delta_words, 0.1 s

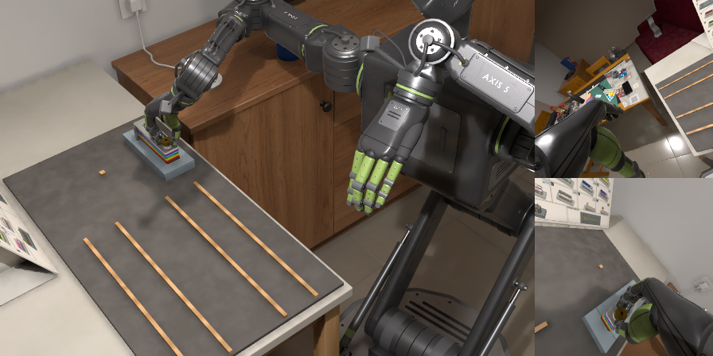R -288 1017 1325, 0 100 0, -88 0 48, 17, tips 15 30 124, 24 62 125, 6 62 125, -10 43 56, -22 42 51. L 126 755 857, 0 100 0, 67 0 74, 96, tips 15 12 123, 21 -106 124, 4 -106 125, -13 -107 122, -28 -104 102. Base. Camera 1945, -4 65 76, 100 6 0

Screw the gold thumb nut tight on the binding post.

R right 0 tipaway 0 open 1t500498500i500502500m500501500r500500500l501499500 B500500500
